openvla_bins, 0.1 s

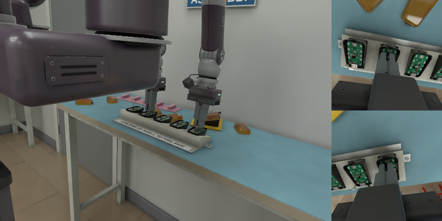R 110 44 708, -15 97 21, 79 24 -57, 5. L -60 -12 830, -10 95 28, 79 25 -56, 5. Base. Camera 302, 8 -95 -30

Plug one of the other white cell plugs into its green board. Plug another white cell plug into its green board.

128 129 128 128 128 128 0 127 129 128 128 128 128 0 128 128 128
